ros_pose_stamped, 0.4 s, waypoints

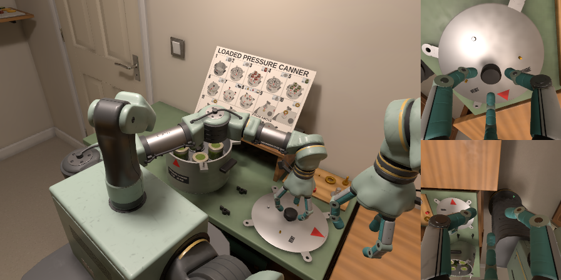R 294 -354 328, 0 0 -100, -93 36 0, 59, tips 0 -38 146, 32 19 146, -32 19 146. L 507 -150 65, 0 0 -100, 98 18 0, 57, tips 0 37 147, 32 -18 147, -32 -18 147. Base. Camera -167 -366 771, 62 53 -57, 67 -74 4
right_pose: {position: {x: 0.2937, y: -0.3540, z: 0.3276}, orientation: {x: 0.564, y: -0.826, z: -0.001, w: 0.002}}
right_gripper: {position: 0.0590}
right_thumb: {thumb_x: 0.0000, thumb_y: -0.0376, thumb_z: 0.1464}
right_index: {index_x: 0.0324, index_y: 0.0186, index_z: 0.1462}
right_middle: {middle_x: -0.0323, middle_y: 0.0192, middle_z: 0.1462}
left_pose: {position: {x: 0.5070, y: -0.1502, z: 0.0648}, orientation: {x: 0.642, y: 0.767, z: -0.001, w: 0.000}}
left_gripper: {position: 0.0572}
left_thumb: {thumb_x: 0.0000, thumb_y: 0.0366, thumb_z: 0.1466}
left_index: {index_x: 0.0317, index_y: -0.0179, index_z: 0.1470}
left_middle: {middle_x: -0.0320, middle_y: -0.0184, middle_z: 0.1466}
base: {forward: 0.0000, left: 0.0000, turn_left: 0.000}

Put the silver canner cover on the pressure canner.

right_pose: {position: {x: 0.2938, y: -0.3536, z: 0.3277}, orientation: {x: 0.564, y: -0.826, z: -0.001, w: 0.002}}
right_gripper: {position: 0.0591}
right_thumb: {thumb_x: 0.0000, thumb_y: -0.0376, thumb_z: 0.1465}
right_index: {index_x: 0.0326, index_y: 0.0188, index_z: 0.1462}
right_middle: {middle_x: -0.0326, middle_y: 0.0194, middle_z: 0.1462}
left_pose: {position: {x: 0.5065, y: -0.1487, z: 0.0384}, orientation: {x: 0.640, y: 0.768, z: -0.001, w: 0.000}}
left_gripper: {position: 0.0420}
left_thumb: {thumb_x: 0.0000, thumb_y: 0.0291, thumb_z: 0.1467}
left_index: {index_x: 0.0250, index_y: -0.0145, index_z: 0.1468}
left_middle: {middle_x: -0.0259, middle_y: -0.0148, middle_z: 0.1468}
